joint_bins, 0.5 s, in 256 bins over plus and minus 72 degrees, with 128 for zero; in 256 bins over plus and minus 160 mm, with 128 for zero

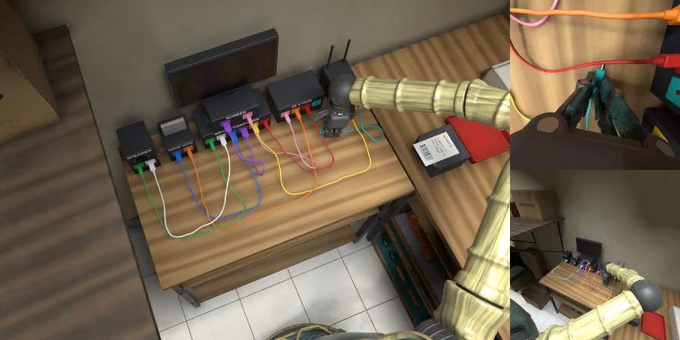R joints 123 44 37 102 -69 -59 -32, 750 -325 24, -1 0 -100, 95 -31 -1, 11. Torso joints 534. Camera 206 136 1320, 36 -13 -92, -36 -93 -1

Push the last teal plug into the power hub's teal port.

135 121 120 125 139 130 200 0 128
